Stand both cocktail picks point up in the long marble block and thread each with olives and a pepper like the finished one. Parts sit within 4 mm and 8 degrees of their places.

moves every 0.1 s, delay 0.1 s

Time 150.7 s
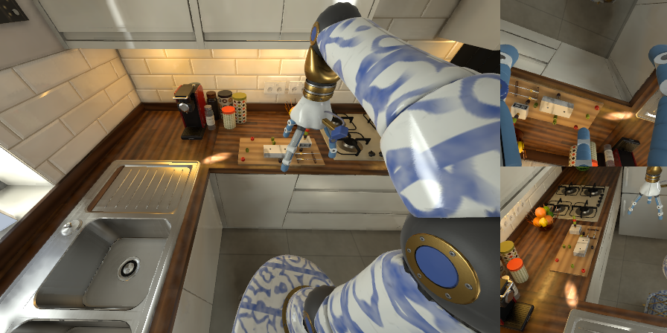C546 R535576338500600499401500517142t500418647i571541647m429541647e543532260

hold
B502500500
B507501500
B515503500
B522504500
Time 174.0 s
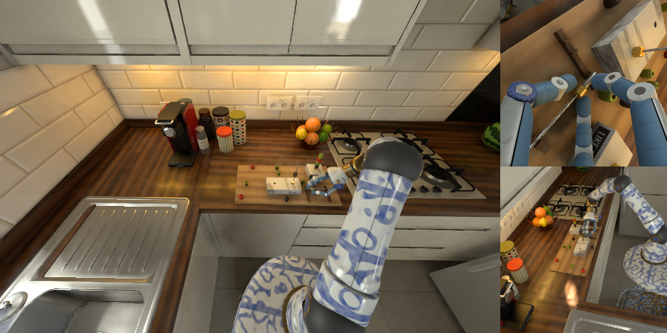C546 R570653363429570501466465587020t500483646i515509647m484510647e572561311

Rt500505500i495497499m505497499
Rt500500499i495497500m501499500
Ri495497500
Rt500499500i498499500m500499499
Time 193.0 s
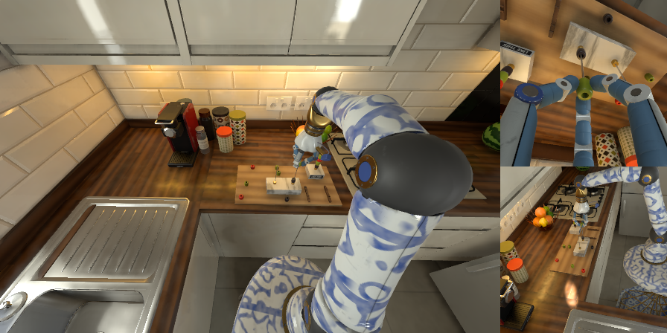C546 R548617366493600505401492514014t500485647i513509647m487507647e546537284

R500532501i495495497m505498497
R500539501e498505512
R500533500e497505511
R500522500t500503499i496497498m503499499
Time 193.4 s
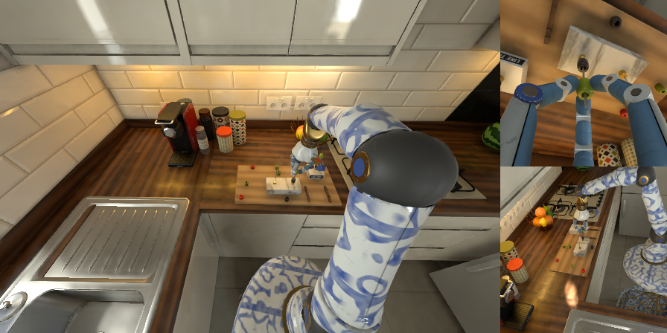C546 R548630367493600505401492514014t500485647i514508647m487507646e546539287

R500511500t500501500i498499500m501500500
R500504500t500499500i500501500m499500500
Rt500499500i501501500m499500500
Rt500498500i502501500m498501500
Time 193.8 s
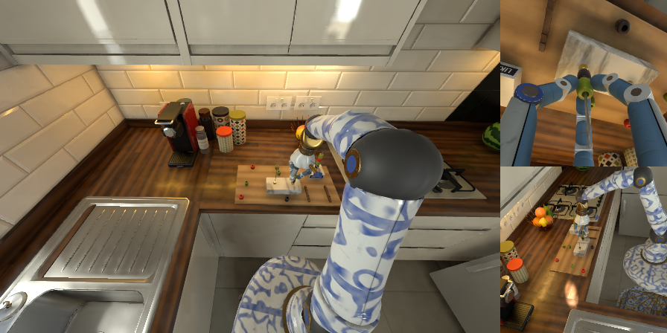C546 R548636367493600505401492514016t500485648i514509648m487508647e545540289

Rt500498500m498501500
Rt500494499i504502499m495503500
Rt500495499i503501499m496502500
Rt500497499
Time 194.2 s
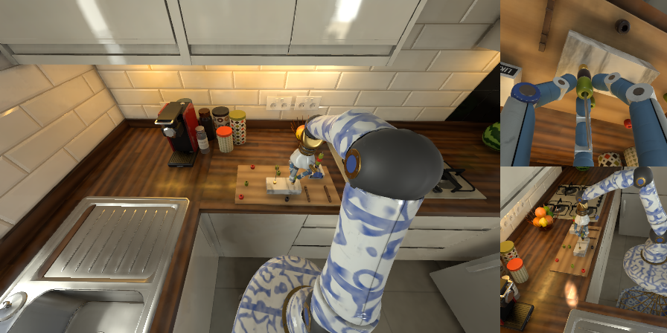C546 R548636367493600505401492514021t500482648i516510648m484509646e545540289

R500498500m499501500
R500492500
R500484499t500499500i501500500m499501500
R500470499
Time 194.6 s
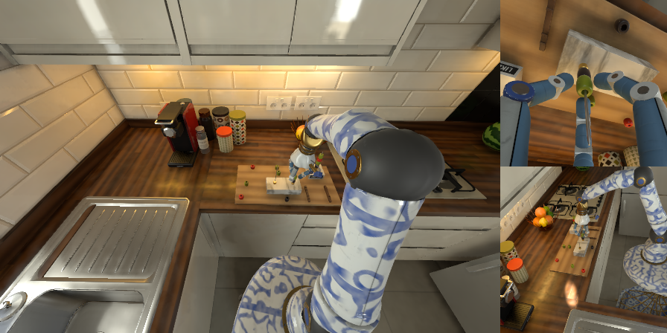C546 R548634366493600505401492514027t500479647i519511647m482510647e545539288

R499458500499500499500
R495455504
R488460509498500499500
R476482517498500498500
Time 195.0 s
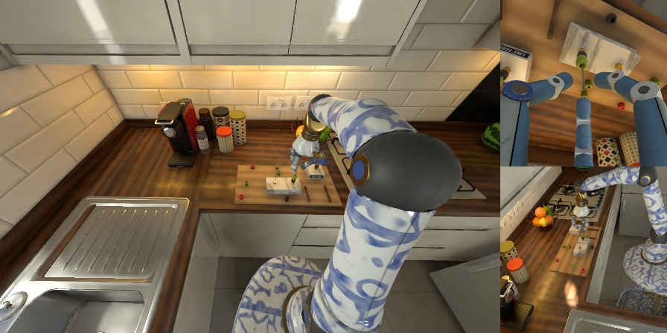C546 R546616368494600504401493514028t500478647i519511647m481511647e544538285

R466507524
R463521527499500499500
R464526526499500499500
R464528525499500499500
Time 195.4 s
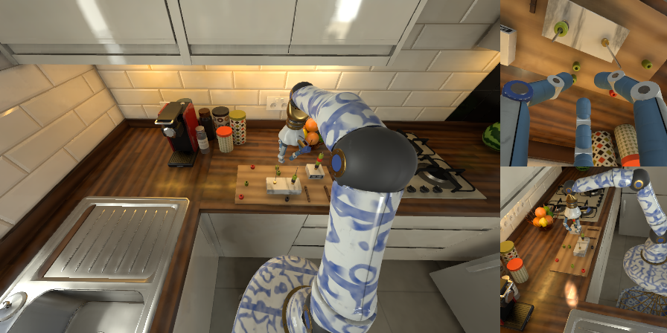C546 R532619378496600502401496514029t500478647i519511647m481511647e540544298

R464528525
R465528525500500499500
R466527525500500499500
R466527525
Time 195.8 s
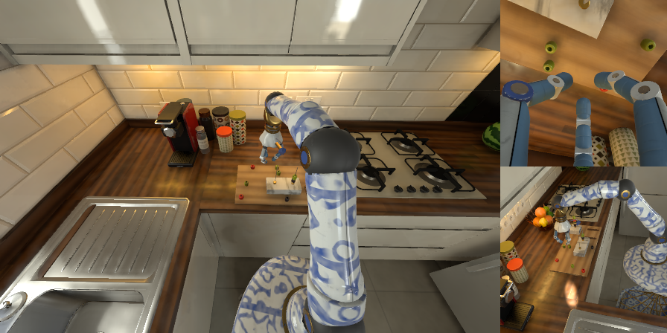C546 R518630387498600500401498515029t500478647i519511647m481511647e534552308

R468525522500500500500
R476518516
R485511511
R493505505501500500500
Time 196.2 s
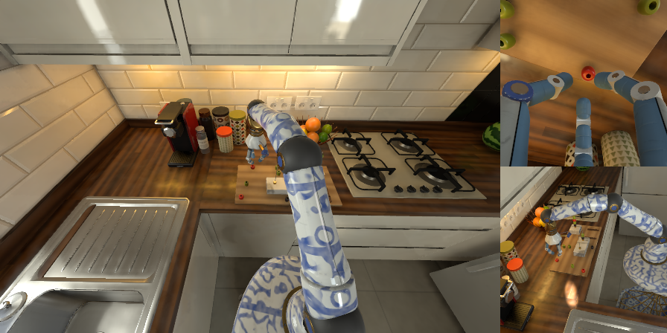C546 R505641396499600499401499515029t500478647i519511647m481511647e527565319

hold
R501500500500500500500
hold
R500500500
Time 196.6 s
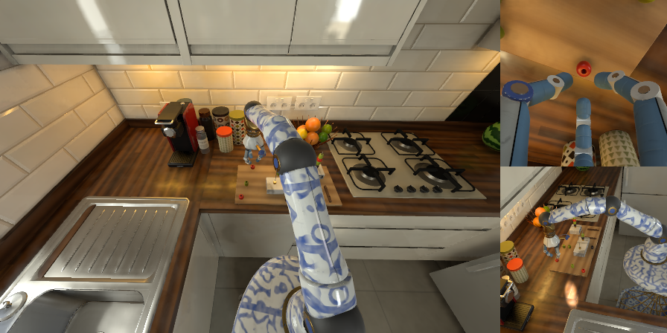C546 R503642398499600499401499515029t500478647i519511647m481511647e526567321

hold
R500505499
R500512499
R500519499
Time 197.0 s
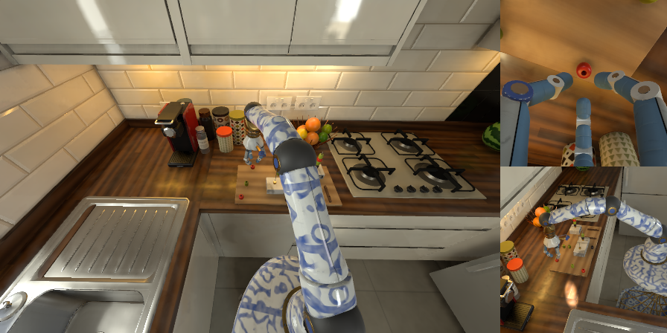C546 R503645398499600499401499515029t500478647i519511647m481511647e526567321

R500523499
R500520500
R500515500t500503500i497498500m502499500
R500508500t500505500i495497500m504498500
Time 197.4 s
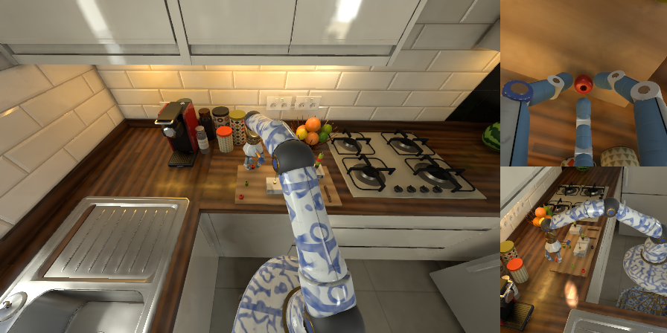C546 R503653397499600499401499515029t500478647i519511647m481511647e526569322

R500503500t500505500m504498500
Rt500505500i495497500m504498500
Rt500505500i495497500m504498500
Rt500501499i498499499m501499499
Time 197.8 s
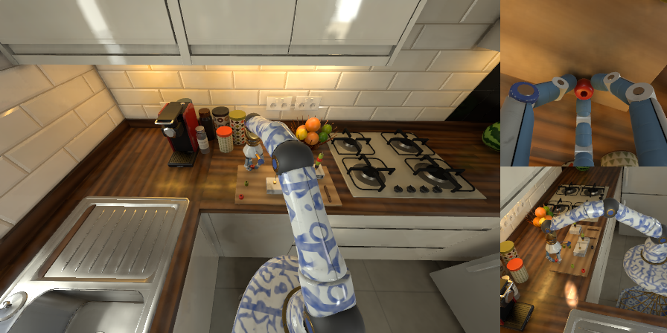C546 R503654397499600499401499515020t500483647i515509647m484509647e526570322

Rt500503498i494497497m505497498
R501500500m505497497
R501493500m504498498
R502484499
R506474495500502500500
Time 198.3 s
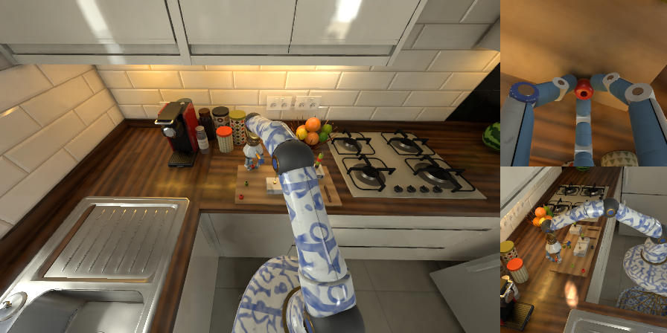C546 R503652397499600499401499515018t500483647i515509647m485508646e526568321

R513466490500505499500
R521463484500507499500
R527464480500508500500e510471476
R530465479499508500500
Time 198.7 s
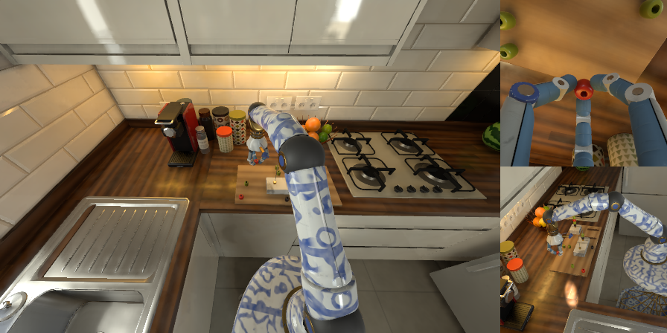C546 R509639393500600500402500521018t500483647i515509647m485508646e529560316

R531466478499509500500
R533469476499510500500
R534472475499510500500
R537476474499509500500
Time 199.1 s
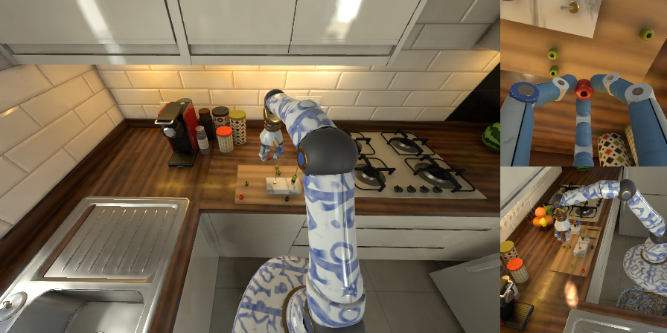C546 R522625384499600500406499534018t500483647i515509647m485508646e535549304

R538481473499508499500
R538486472499507499500
R536491474499507500500
R527495481499505500500i496496498
